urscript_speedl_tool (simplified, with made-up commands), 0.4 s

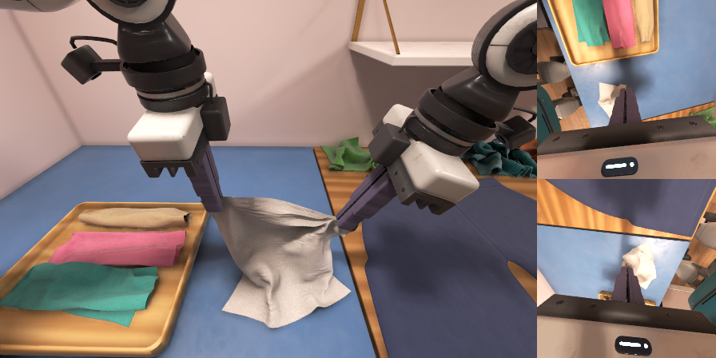R 124 257 247, -30 94 18, -11 16 -98, 3. L -83 225 254, 4 98 18, 2 -18 98, 2. Base. Head 8 36. Camera 407, 0 59 81, 100 0 0

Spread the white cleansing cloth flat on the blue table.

right: speedl(in_tool([0.014, -0.126, 0.149, 0.20, -0.03, -0.14]), a=5)
right: rq_move(248)
left: speedl(in_tool([0.035, 0.120, 0.173, -0.20, -0.03, 0.00]), a=5)
left: rq_move(249)
set_base([0.000, 0.000, 0.000])
set_head([0.00, 0.00])
